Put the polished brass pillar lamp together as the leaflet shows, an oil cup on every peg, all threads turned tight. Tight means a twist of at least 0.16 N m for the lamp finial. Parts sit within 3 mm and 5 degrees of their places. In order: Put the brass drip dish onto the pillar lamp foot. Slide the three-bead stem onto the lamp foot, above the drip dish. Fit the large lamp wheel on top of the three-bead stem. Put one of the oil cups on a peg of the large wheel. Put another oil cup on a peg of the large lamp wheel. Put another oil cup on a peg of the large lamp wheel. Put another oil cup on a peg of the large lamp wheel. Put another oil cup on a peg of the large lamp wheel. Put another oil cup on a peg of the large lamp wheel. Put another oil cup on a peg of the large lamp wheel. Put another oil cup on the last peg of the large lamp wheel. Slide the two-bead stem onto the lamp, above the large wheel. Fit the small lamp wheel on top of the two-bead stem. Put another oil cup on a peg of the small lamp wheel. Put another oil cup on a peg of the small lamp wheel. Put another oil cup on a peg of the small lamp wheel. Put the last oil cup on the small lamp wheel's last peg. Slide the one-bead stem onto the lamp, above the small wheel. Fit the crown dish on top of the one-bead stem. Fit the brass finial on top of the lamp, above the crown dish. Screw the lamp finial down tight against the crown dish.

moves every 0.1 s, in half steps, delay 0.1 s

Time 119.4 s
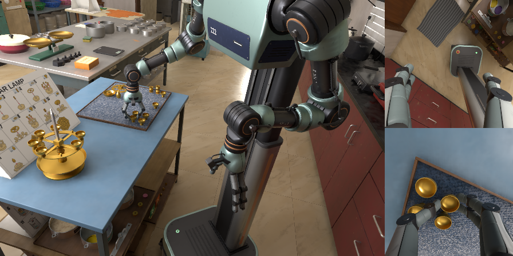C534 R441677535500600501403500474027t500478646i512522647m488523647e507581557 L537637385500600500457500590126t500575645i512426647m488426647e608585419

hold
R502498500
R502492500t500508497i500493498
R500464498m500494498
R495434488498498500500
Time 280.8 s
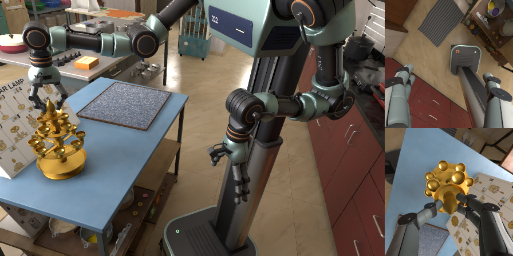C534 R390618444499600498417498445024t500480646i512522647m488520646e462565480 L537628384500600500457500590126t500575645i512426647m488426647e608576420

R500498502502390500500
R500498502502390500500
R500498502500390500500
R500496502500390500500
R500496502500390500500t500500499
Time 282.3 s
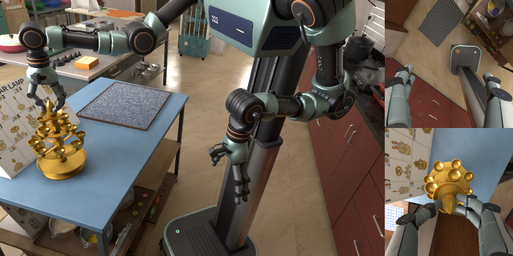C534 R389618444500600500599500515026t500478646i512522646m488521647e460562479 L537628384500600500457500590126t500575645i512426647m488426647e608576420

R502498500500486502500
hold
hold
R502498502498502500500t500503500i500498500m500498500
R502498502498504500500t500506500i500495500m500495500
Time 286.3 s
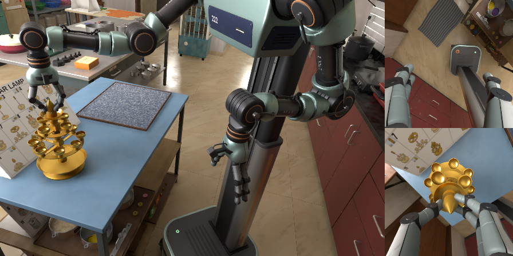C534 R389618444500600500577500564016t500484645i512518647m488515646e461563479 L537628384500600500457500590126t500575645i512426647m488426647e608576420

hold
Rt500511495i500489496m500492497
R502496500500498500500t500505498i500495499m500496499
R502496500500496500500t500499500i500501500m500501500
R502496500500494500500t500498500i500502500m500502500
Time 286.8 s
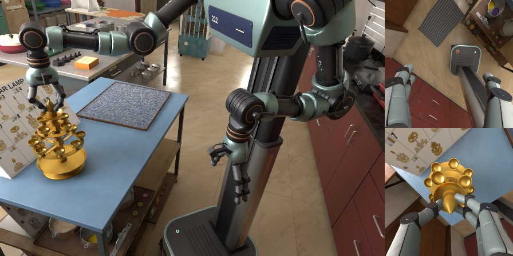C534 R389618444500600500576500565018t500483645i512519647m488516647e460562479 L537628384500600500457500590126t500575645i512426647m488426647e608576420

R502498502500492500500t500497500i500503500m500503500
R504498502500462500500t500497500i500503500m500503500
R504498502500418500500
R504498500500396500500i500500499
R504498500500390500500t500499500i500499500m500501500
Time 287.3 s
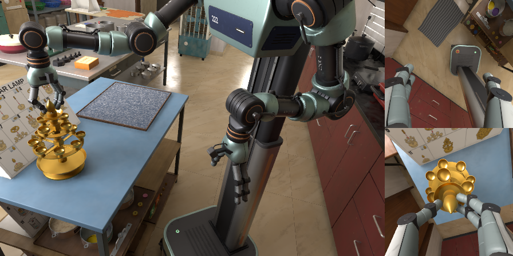C534 R389618443500600500533500595025t500479646i512522647m488520647e460563478 L537629384500600500457500590126t500575645i512426647m488426647e608576420

R504498502498388500500t500499500
R504498502498388500500i500499500
R504498502500392500500
R504500502500390500500
R504500504500388500500
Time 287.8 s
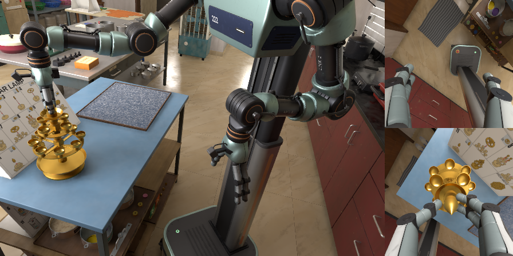C534 R389618444500600500434500575026t500478646i512521647m488521647e461563479 L537628384500600500457500590126t500575645i512426647m488426647e608576420

R504498504500390500500
R504498504500390500500
R502498502500390500500
R502496502500390500500
R500496502500388500500
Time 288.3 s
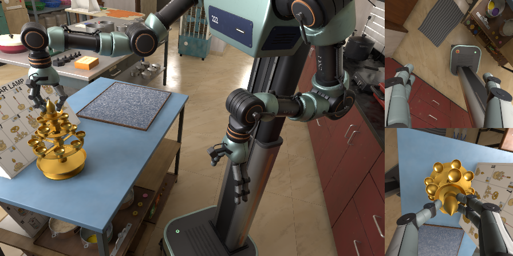C534 R390618444500600500402500480026t500478646i512521647m488521647e461563479 L537628384500600500457500590126t500575645i512426647m488426647e608576420

R502498504500388500500
R500498504500392500500
R500498502500390500500
R500498502500390500500
R500498502500390500500
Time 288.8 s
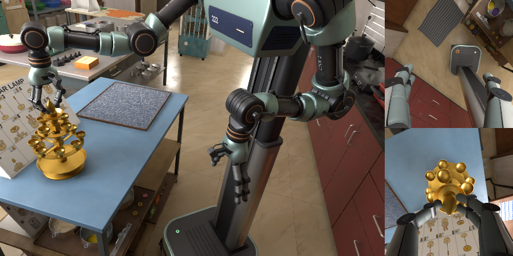C534 R389618445500600501469500405026t500478646i512521647m488521647e461563479 L537628384500600500457500590126t500575645i512426647m488426647e608576420

R500498502500388500500
R500498500498390500500
R500498500500392500500
R500498500500390500500
R502498498500390500500
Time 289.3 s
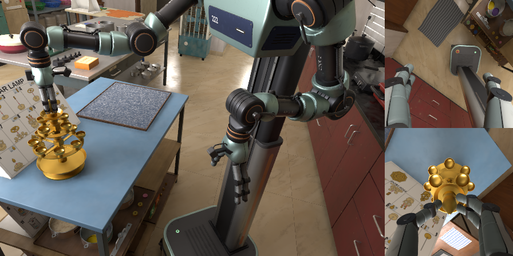C534 R389618444500600500567500426026t500478646i512521647m488521647e460563479 L537628384500600500457500590126t500575645i512426647m488426647e608576420

R502496498500390500500
R502496498500390500500
R502498500500388500500
R502498500498412500500
R502498500498454500500
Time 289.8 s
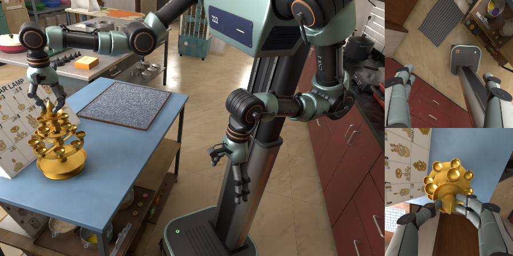C534 R389618444500600500599500516026t500478646i512521647m488521647e460562479 L537629384500600500457500590126t500575645i512426647m488426647e608576420

hold
hold
hold
hold
R502498502500502500500t500505500i500495500m500495500
R502498502500504500500
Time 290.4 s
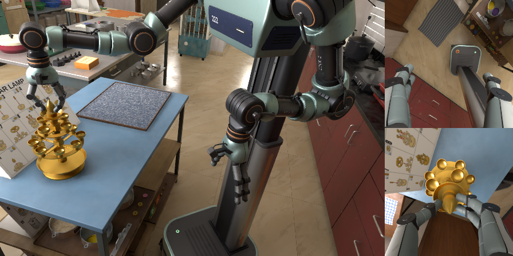C534 R389618444500600499598500521024t500479646i512520647m488520647e460563479 L537628384500600500457500590126t500575645i512426647m488426647e608576420

R502496500500504502500t500505500i500495500m500495500
R502496500500504502500t500500499i500500499m500494500
R502498502500506500500t500503499i500497499m500497499
R502498502500516500500t500509497i500493498m500495498
R502498502500552500500t500511496i500491497m500494497
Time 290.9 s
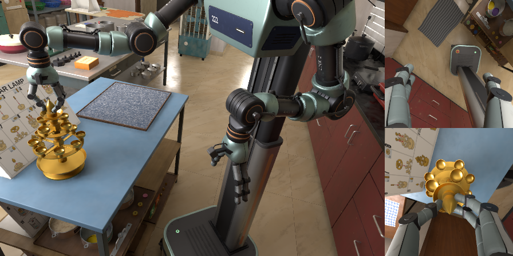C534 R389618444500600500599500513018t500482646i512518647m488516647e460563479 L537628384500600500457500590126t500575645i512426647m488426647e608576420

R502498502500590500500
R502498504500608500500
R504496504500610500500t500512495i500491497m500493497
R504496502500610500500t500513495i500490497m500492497
R506498502500612500500t500512495i500491497m500493497
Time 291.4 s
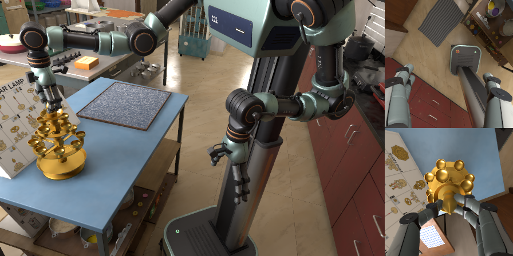C534 R388618444500600500568500426016t500483645i512517646m488515646e461563479 L537629384500600500457500590126t500575645i512426647m488426647e608576420

R506496502500612500500t500513495i500489497m500492497
R508496501500610500500
R508496499500608500500
R508498499500610500500
R508496497500608500500
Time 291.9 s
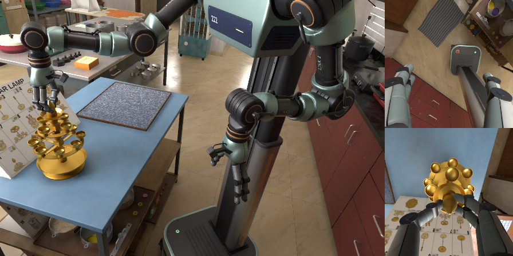C534 R389618445500600501470500405016t500483645i512517647m488515646e461564479 L537628384500600500457500590126t500575645i512426647m488426647e608576420

R508496497500612500500
R508498495498612500500
R508496495498610500500
R506496496500610500500
R506498494500612500500
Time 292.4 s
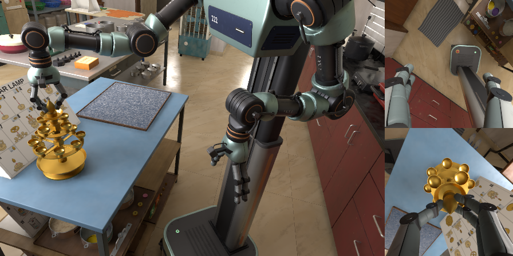C534 R389618445500600501402500480016t500483645i512517647m488515646e461564479 L537628385500600500457500590126t500575645i512426647m488426647e608576420

R504496494500608500500
R504496494498610500500
R502496494498608500500
R502496494500608500500
R500496494500610500500
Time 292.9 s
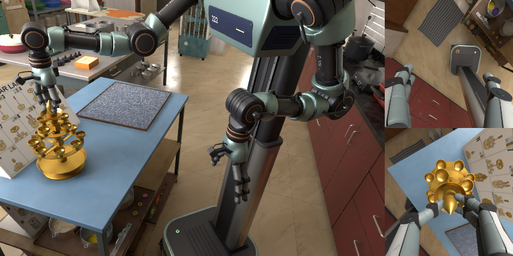C534 R390618444500600500433500575016t500483645i512517647m488515646e461563479 L537628385500600500457500590126t500575645i512426647m488426647e608576420

R500498496500610500500
R500496496500610500500
R500496498500608502500
R500498498500608502500
R500496500500612500500
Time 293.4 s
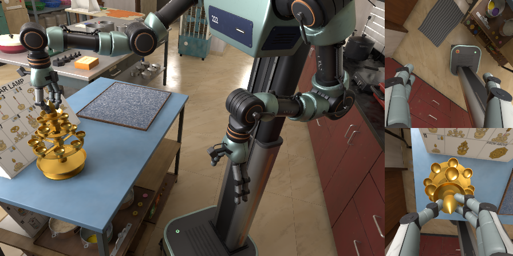C534 R389618444500600500531500595016t500483645i512518647m488515646e461563479 L537628384500600500457500590126t500575645i512426647m488426647e608576420

R500496500498610500500
R500498500500578500500
R502496500500530500500
R502496500
hold
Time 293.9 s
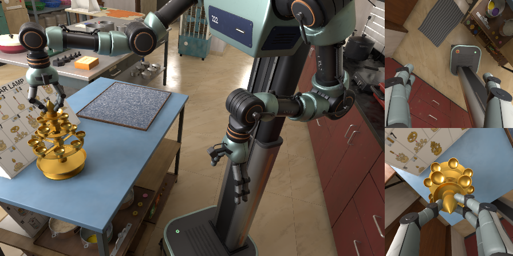C534 R389618444501600500577500564016t500483645i512518647m488515646e460562479 L537628384500600500457500590126t500575645i512426647m488426647e608576420

Rt500511496i500489496
Rt500505498i500495498m500496499
R502498500500498500500t500499500i500501500m500501500
R502498500500494500500t500498500i500502500m500502500
R502498500500490502500t500497500i500503500m500503500
R502498500500460502500t500497500i500503500m500503500
R504498502500420500500
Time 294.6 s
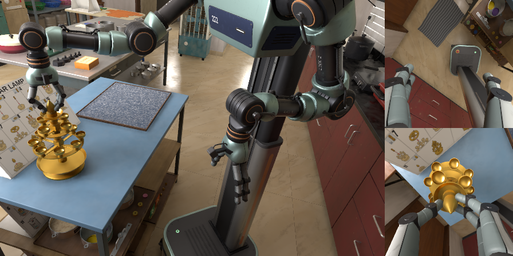C534 R389618443500600500571500571022t500480645i512521647m488518647e460563479 L537628384500600500457500590126t500575645i512426647m488426647e608576420

R504498502500398500500
R504498502500392500500m500501500
R504498502500388500500i500499500
R504498502500388500500
R504498502500390500500
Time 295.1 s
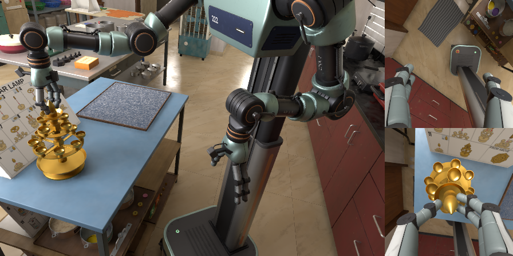C534 R389618444500600500480500598025t500479645i512522647m488520647e461563479 L537628384500600500457500590126t500575645i512426647m488426647e608576420

R504498502500390500500
R504498502500388500500
R502498502500388500500
R502498502500390500500
R502498504500390500500
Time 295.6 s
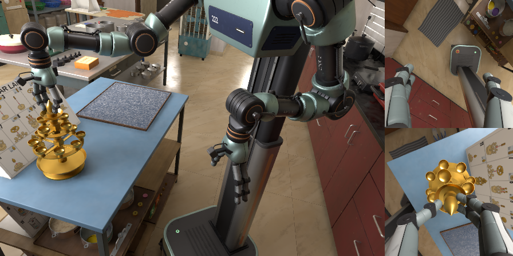C534 R390618444500600500405500531025t500479645i512522647m488521647e461563479 L537628384500600500457500590126t500575645i512426647m488426647e608576420

R502498504500390500500
R502498504500390500500t500499500
R502498502500388500500
R502498502500390500500
R500496502500390500500
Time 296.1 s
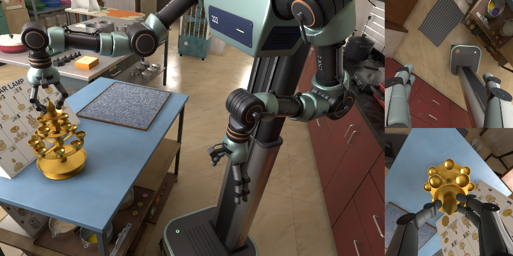C534 R390618444500600500426500433026t500478645i512522647m488521647e461564479 L537628384500600500457500590126t500575645i512426647m488426647e608576420

R500496502500390500500i500499499
R500498500500388500500
R500498500500390500500
R500498500500390500500
R500498502500388500500
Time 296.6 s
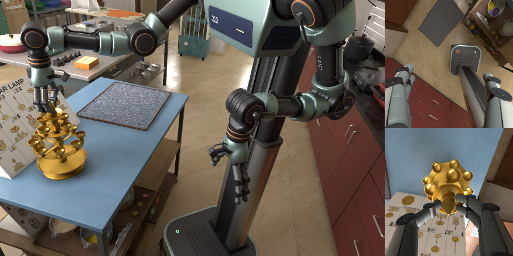C534 R389618444500600500521500402025t500478645i512520646m488521647e461563479 L537628384500600500457500590126t500575645i512426647m488426647e608576420

R502498502500390500500
R502498500500388500500
R502498498500392502500
R502498498500390502500
R502498500500388500500
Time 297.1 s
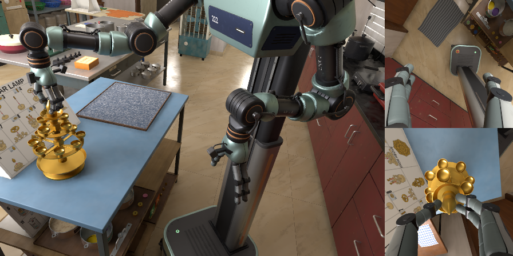C534 R389618444500600500595500469025t500478645i512520646m488521647e461563479 L537628384500600500457500590126t500575645i512426647m488426647e608576420

R502498500500410500500
R502498500500454500500
R502498500
hold
hold
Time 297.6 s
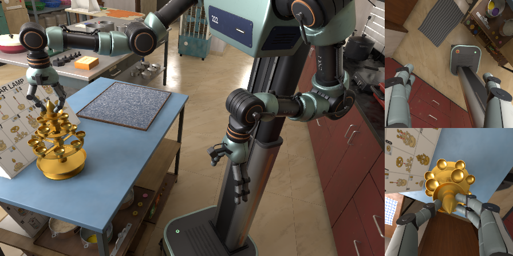C534 R389618444500600500598500521026t500478645i512520646m488521647e460563479 L537628384500600500457500590126t500575645i512426647m488426647e608576420

R502498502500502500500t500505500i500496500m500495500
R502498502500504500500
R502496502500506502500t500505500i500496500m500495500
R502496502500506502500t500500499i500501500m500494500
R502498500500506500500t500503499i500498499m500498499
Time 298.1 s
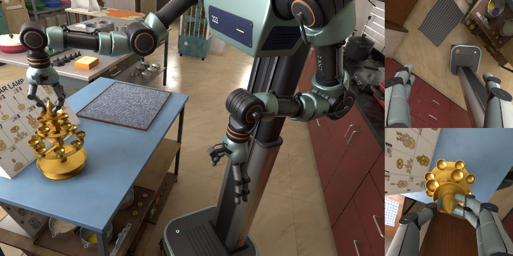C534 R389618444499600500598501518019t500481646i512519647m488516647e461563479 L537629384500600500457500590126t500575645i512426647m488426647e608576420

R502498502500514500500t500508497i500494498m500495498
R500498502500552500500t500511496i500492497m500494497
R502498504500590500500t500510497i500492498
R502496504500608500500t500509497
R504498504500610500500t500510497i500492498m500494498
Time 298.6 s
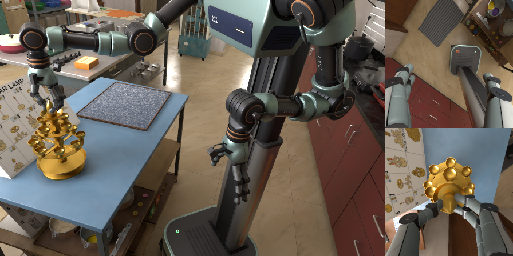C534 R388618444500600500591500460017t500482645i512518646m488514646e460563479 L537629384500600500457500590126t500575645i512426647m488426647e608576420

R504498504500610500500t500512496i500491497m500493498
R504498504500610500500t500513495i500490497m500492497
R506498502500612500500
R506498502500610500500
R508498499500610500500
